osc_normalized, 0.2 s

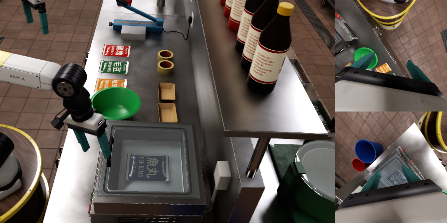R 291 -501 415, 10 -19 -98, -28 94 -21, 73. L 495 154 503, 0 0 -100, 0 100 0, 110. Camera -106 -1097 1224, 57 47 -67, 69 -72 8

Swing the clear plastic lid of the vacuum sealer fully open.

[0.160, 0.165, -0.188, -0.110, -0.046, 0.170, -0.16, 0.000, 0.003, 0.000, 0.000, 0.000, 0.000, -1.00]
